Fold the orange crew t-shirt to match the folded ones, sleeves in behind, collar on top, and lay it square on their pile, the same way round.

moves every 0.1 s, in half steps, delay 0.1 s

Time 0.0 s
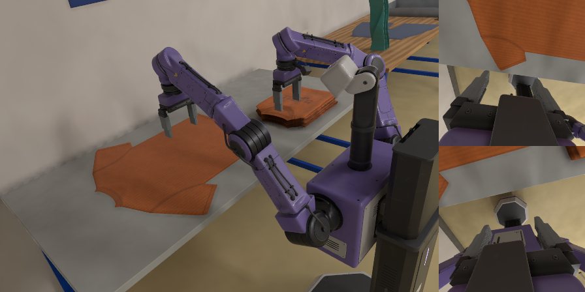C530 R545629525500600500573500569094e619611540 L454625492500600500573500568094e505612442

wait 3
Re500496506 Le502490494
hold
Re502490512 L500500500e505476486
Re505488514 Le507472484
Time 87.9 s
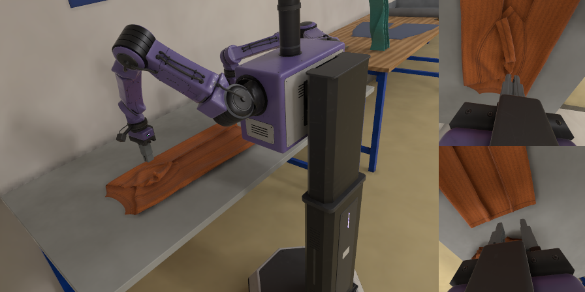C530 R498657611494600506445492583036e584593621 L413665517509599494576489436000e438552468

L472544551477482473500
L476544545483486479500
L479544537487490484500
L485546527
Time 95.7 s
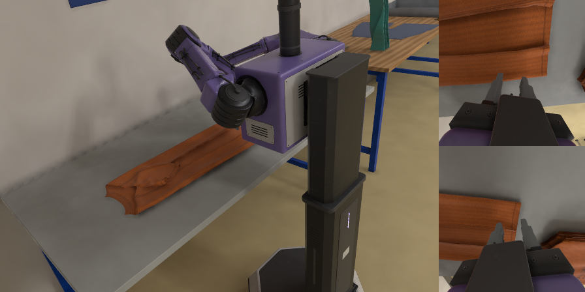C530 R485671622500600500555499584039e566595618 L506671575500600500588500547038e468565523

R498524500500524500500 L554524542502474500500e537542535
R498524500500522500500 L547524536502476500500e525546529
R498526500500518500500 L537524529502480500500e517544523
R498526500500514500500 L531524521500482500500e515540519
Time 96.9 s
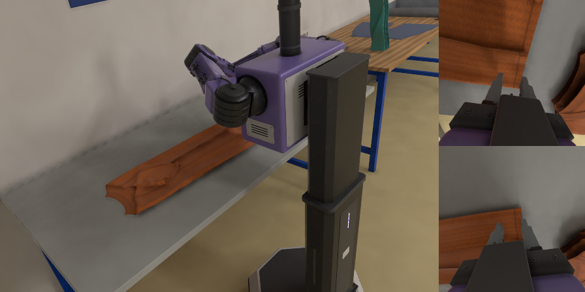C530 R485685623500600500572500569039e563601617 L520684585500600500573500568038e474583532

Le498504500
R500500500
hold
hold
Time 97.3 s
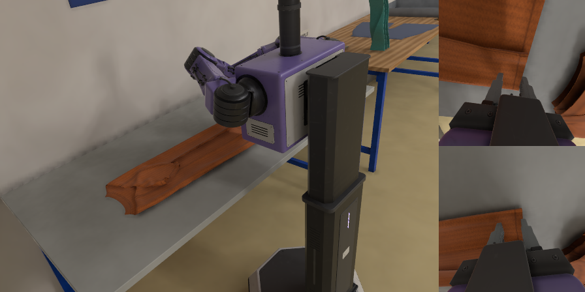C530 R485685622500600500572500569039e563601617 L520685585500600500573500569038e474584532

R500504500 L500504498500500500503
R498508498500502500503 L498508496e488516498
R496514498 L498514494e484520497
R496518496 L498518492e486524499
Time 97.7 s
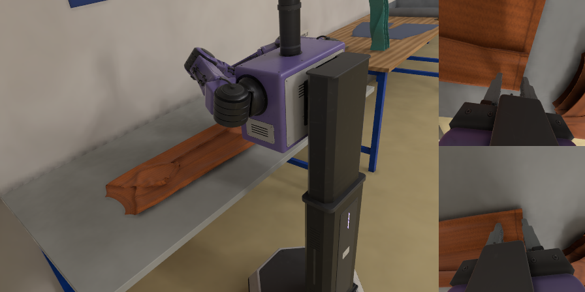C530 R484687622500600500573500569042e562601617 L520686585500600500572500569041e473586532

R496518498 L498518492e488522498
R498514496500500502500 L498516494e488522498
R498508498 Le492512498
hold
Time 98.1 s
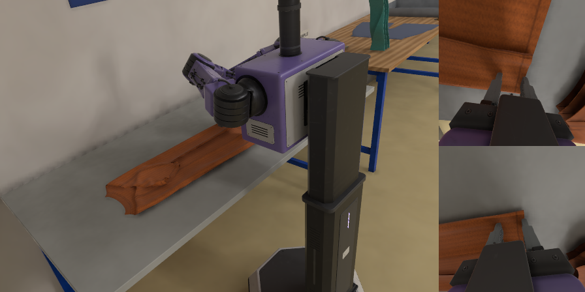C530 R484689622500600500573500568042e562603617 L519689584500600500573500569041e471589532

L500502498
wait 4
R500502500
R500504500 L500504500
R500506500
hold
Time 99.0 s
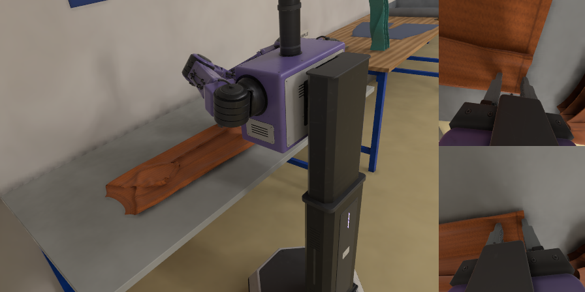C530 R484689622499600500573500568042e562603617 L519689584500600500573500569041e471589532

L500504500
R500506500
R500506500500500500490 L500506500500500500492
R500506500500500500490
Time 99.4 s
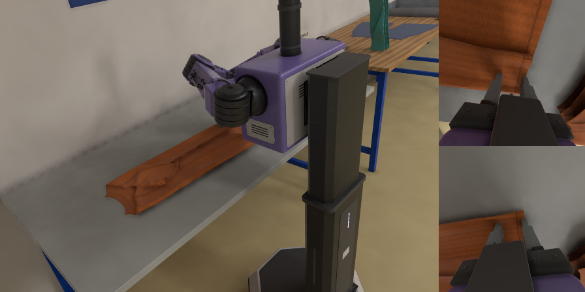C530 R484690622499600500573500568032e561603616 L519690584500600500573500569033e471589532

R500506500500500500504
L498506500500500500503
R500508500500500500490 L498506500500500500495
R500508500500500500490
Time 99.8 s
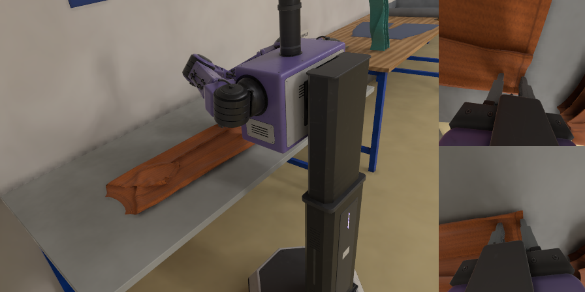C530 R484690622499600501573500568031e561603616 L519690584500600501573500569029e471589532

hold
R500506500498500500503
R500508500498500500496 L498506500498500498493
hold
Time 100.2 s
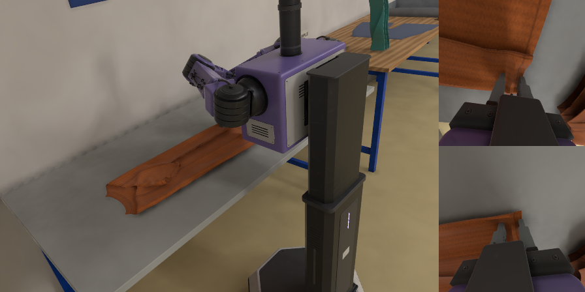C530 R484690622499600501573500568030e561603616 L519690584500600501573500569022e471589532

hold
hold
R500506500500500498492 L500508500500500500494
L500506500
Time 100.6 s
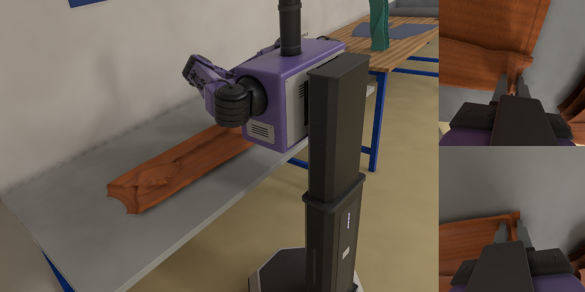C530 R484690622499600501573500568016e561603616 L519690584500600500573499569017e471590532

R500508500
hold
R500508500500500500494 L500506500498500500493
hold
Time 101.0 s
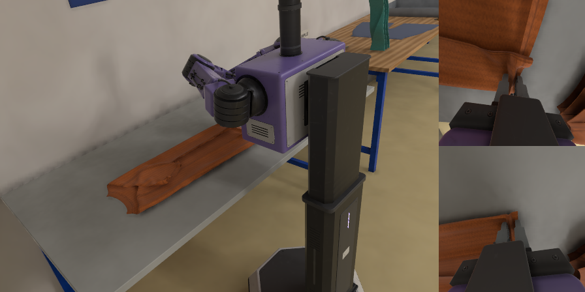C530 R484690622500600501573500568011e561603616 L519690584500600501573499569011e471589532

R500502502 L500502502500500500500
hold
hold
L498502500
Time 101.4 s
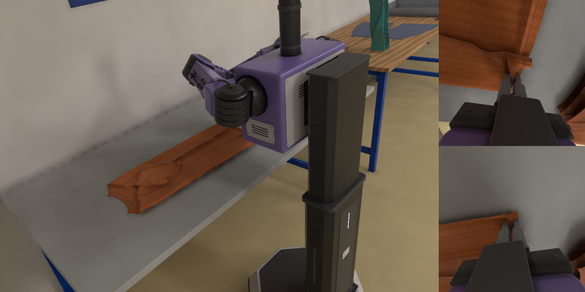C530 R484690622500600501573500568011e561603616 L519689584500600501573499569011e471589532

hold
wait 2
R500502500500500500495 L500502502500500500495
R500504500500500500495 L500504502500500500495
R500506502 L500504502500500500495
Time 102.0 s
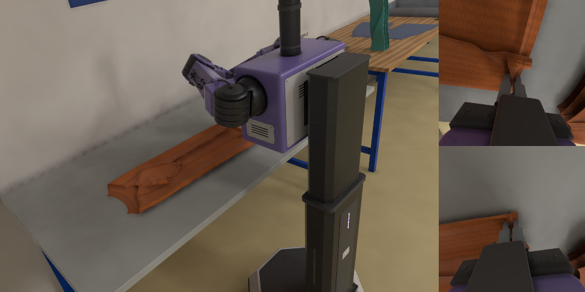C530 R484689622500600501573500568008e561603616 L519689584500600501573499569011e471589532

hold
L498506500
hold
hold
hold
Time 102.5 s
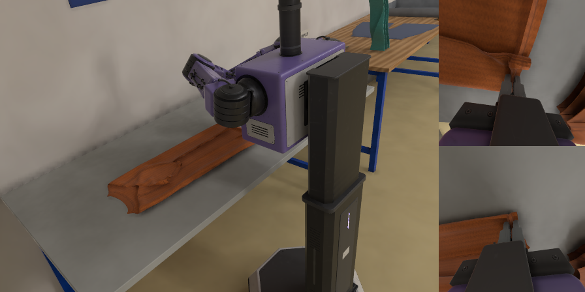C530 R484690622500600501573500568008e561603616 L519690584500600501573499569008e471589532

R500508500
hold
hold
R500506500
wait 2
R496498498498500500500 L496498498
R492488494498500502500 L492488494498500500500e482500493
R488476490496500502500 L488476490e472500489
R483466485496500504500 L484466487e465494485
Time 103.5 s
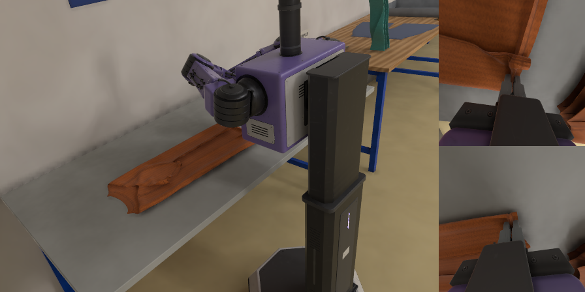C530 R483689621500600500573500568007e561602616 L519689583500600500573500569008e470589532

R481458483494498504500 L481458485
R479452479494498506500 L481454483
R477452479494498506500 L479452481498500500500
R477450481494500506500 L479452481
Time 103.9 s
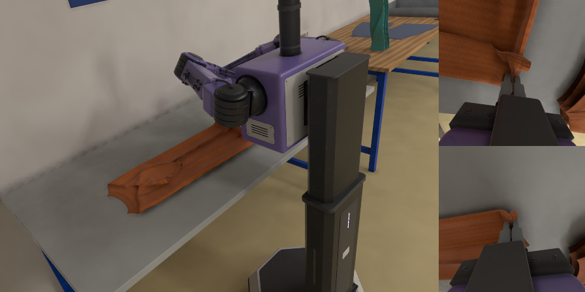C530 R480682618497600497572504569007e561600617 L516682581500600500573500569008e465586529

R475452479492500506500e500484500 L477450481
R473450477492500506500e498488500 L475450477
R471448473492500506500e498490500 L471448475
R469448471492500508500e494486498 L469448473e479474481
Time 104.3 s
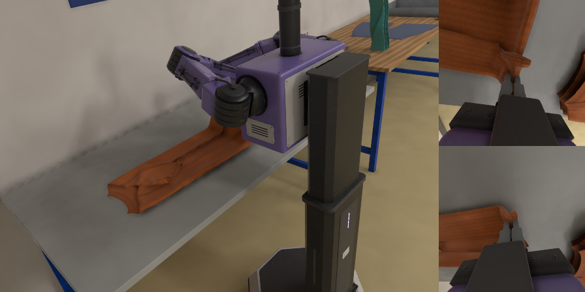C530 R476673615493600494572509569007e561596617 L512673577500600500573500569008e461579525

R467446469490500510500e494484496 L467446471e475452465
R465446469490500510500e492484496 L465446467e472452459
R465442467488500510500e492484496 L463442467e470450455
R465442465488500510500e490486496 L463442465e468460453
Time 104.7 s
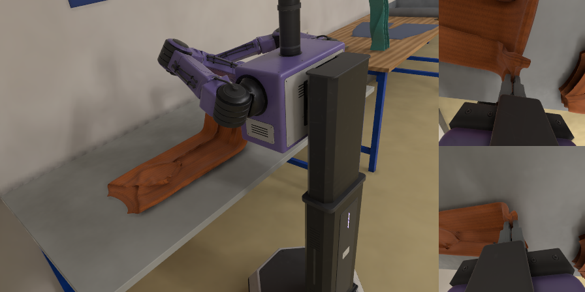C530 R470663609487598488571518568007e559593616 L505663572500600500573500569008e454570517

R463442465488500512500e490486494 L461442465e468464451
R461444465490500512500e488488494 L461444465e468466449
R461444465490500512500 L461444465e470468447
R463444465488500510500 L463446465e472470447
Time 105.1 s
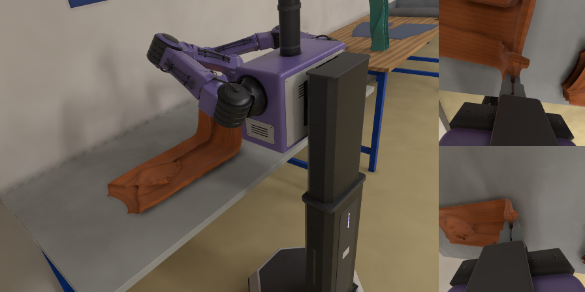C530 R463653603481596482570527566007e557591615 L499653566500600500573500569008e449563508

R463446465488500510500 L463446465e472474443
R463446465488500510500 L463446465500500500500
R463444465490500512500 L463446467502500498500
R465442467490500512500 L463444467504500496500
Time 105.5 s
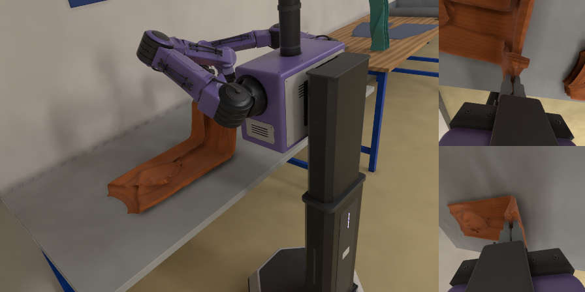C530 R457644598475594476568535564007e554589614 L493644560501600500573499569007e444559498

R465444467490500512500 L463444467504500494500
R465446465488500510500 L465446465506500494500e469494427
R463448467488500510500 L465448467506500494500e467500425
R461450465490500510500 L463452467506500494500
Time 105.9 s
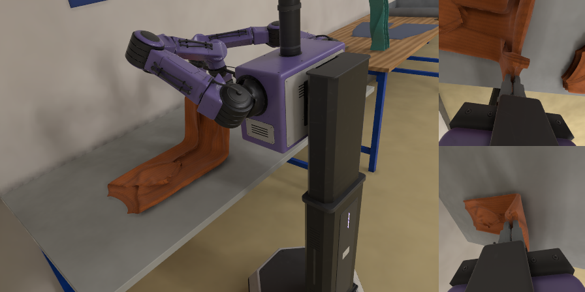C530 R451635592469590470566543562007e552586612 L487635555505600504573494568007e439557486

R461456465490500510500 L461456465506500492500
R461460463490500510500e478502487 L461462463506500492500
R459468461490500510500 L459468461506500492500
R454472458490500512500 L454472458506500494500
